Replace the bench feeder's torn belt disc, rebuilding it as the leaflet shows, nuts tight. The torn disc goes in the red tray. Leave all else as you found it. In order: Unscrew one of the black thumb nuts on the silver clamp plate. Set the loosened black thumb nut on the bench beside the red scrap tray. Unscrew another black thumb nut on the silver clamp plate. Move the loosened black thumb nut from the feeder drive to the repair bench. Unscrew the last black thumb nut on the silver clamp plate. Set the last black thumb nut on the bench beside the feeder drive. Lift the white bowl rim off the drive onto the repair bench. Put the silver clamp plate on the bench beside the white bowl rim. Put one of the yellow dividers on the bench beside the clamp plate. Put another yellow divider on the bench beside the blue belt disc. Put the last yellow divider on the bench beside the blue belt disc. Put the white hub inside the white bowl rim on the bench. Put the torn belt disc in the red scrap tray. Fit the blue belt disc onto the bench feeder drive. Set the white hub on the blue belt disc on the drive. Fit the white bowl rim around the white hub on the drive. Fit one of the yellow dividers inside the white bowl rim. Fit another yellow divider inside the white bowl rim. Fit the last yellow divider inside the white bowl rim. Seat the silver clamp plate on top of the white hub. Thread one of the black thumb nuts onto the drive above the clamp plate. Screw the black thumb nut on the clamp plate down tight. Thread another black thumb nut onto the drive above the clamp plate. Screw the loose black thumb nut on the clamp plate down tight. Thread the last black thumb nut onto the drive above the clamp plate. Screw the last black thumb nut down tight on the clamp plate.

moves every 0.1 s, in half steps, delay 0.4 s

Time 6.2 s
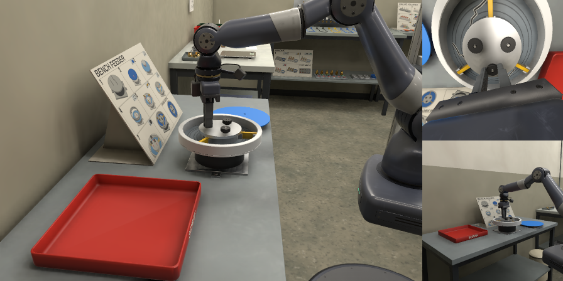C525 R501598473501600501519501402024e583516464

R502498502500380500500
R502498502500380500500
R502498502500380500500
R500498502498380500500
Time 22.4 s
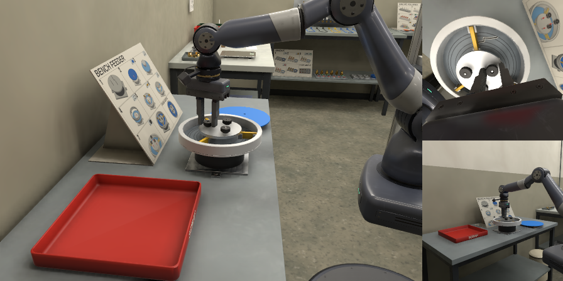C525 R501598473500600500411500545031e583516464

R502498502500620500500
R502498502500620500500
R502498500500620500500
R502498500500622500500
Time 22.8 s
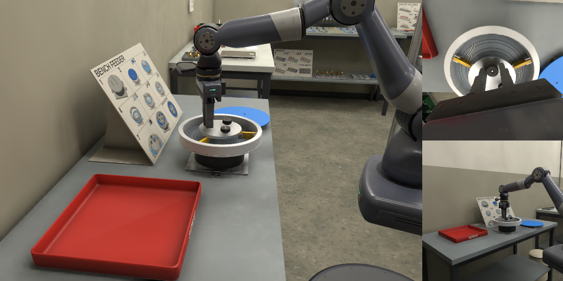C525 R501598473500600501490499599031e583515464

R502498500500620500500
R504498500500618500500
R504498500502620500500
R502498502502622500500
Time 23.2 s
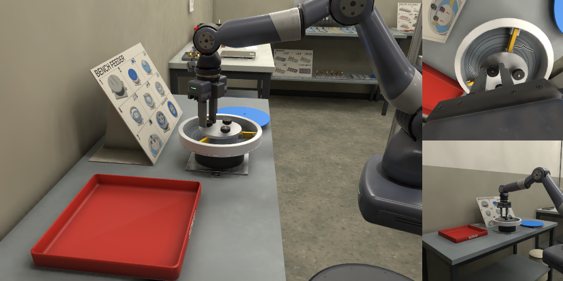C525 R501598473500600501563499578031e583516464

R502498500500620502500
R502498500500620502500
R502498500500620500500
R502500502500620500500
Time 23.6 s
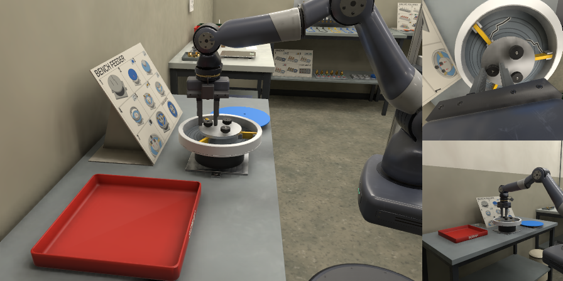C525 R501598473501600501599499488031e583516464

R504498502500610500500
R504498500500570500500
R502498500500526500500
hold
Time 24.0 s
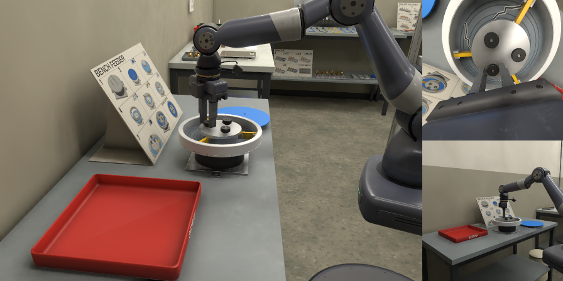C525 R501598473500600500552500415031e583516464

hold
R502498500500450500469
R502498500500400500500
R502498502500382500500
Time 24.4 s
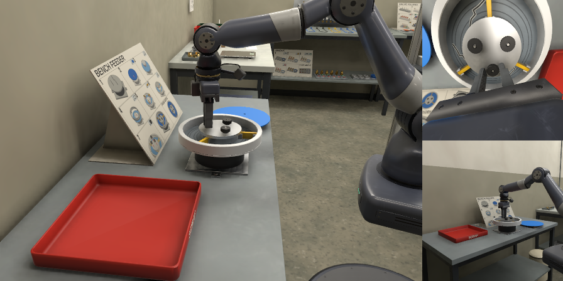C525 R501598473500600500512500401031e583516464

R502498502500380500500
R502498504500380502500
R502498504498380502500
R502498504500380500500
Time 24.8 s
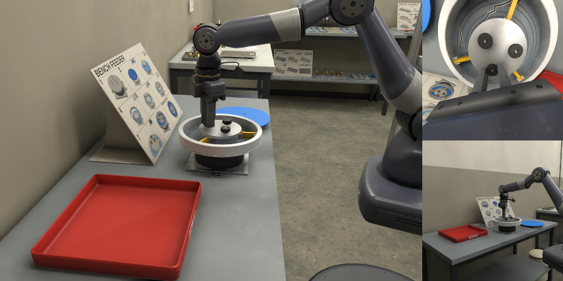C525 R501598473501600501556500417024e582516464

R502498504500380500500
R502498504500380502500
R500498504500380502500
R500498504500380500500
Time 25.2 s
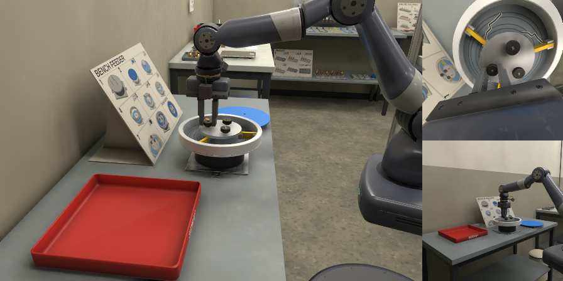C525 R501598473500600500600500492024e583516464

R500498504498380502500
R500500504498380502500
R500500502500380502500
R500500502500380500500
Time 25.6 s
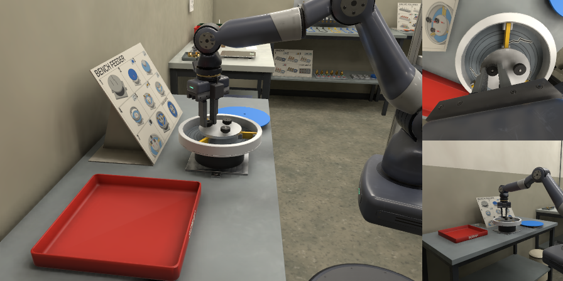C525 R501598473501600501568499573024e583515464

R500500502498380500500
R500500502498380500500
R500500502498380500500
R500500502498380500500
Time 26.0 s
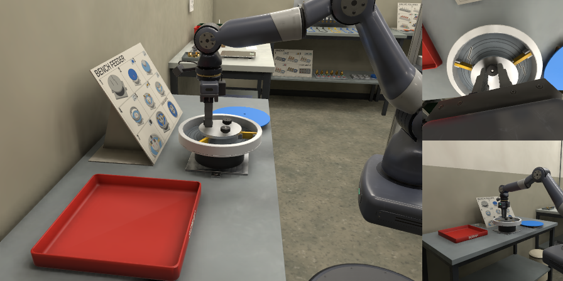C525 R501598473500600501486499599024e583515464

R500500502498380500500
R500500500498378500500
R500500500500382500500
R502500500500382500500
